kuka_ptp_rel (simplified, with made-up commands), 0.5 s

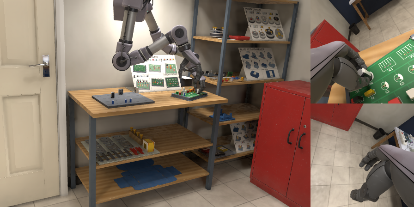R joints -15 3 140 0 -100 0, 314 -287 283, -21 -5 -98, 98 0 -21, 60, tips 15 9 125, 24 84 126, 5 84 125, -14 85 122, -36 84 110. L joints 19 28 49 66 -57 -76, 481 455 54, 1 0 -100, -77 64 -1, 16, tips 15 -32 124, 22 -63 125, 5 -63 125, -12 -43 56, -28 -40 51. Torso joints 658. Base. Camera 146 -1788 564, 1 96 -27, 100 1 6

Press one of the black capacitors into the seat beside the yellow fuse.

R: PTP_REL {A1 0.13, A2 -0.27, A3 -0.14, A4 -0.17, A5 0.06, A6 -0.19}
R: GRIP(60.2)
L: PTP_REL {A1 0.54, A2 0.11, A3 -0.14, A4 -0.22, A5 -0.34, A6 0.21}
L: GRIP(25.6)
L: SET_thumb({thumb_x -2.5, thumb_y 30.3, thumb_z 9.2})
L: SET_index({index_x 1.1, index_y -19.0, index_z 4.9})
L: SET_middle({middle_x 0.0, middle_y -17.3, middle_z 5.5})
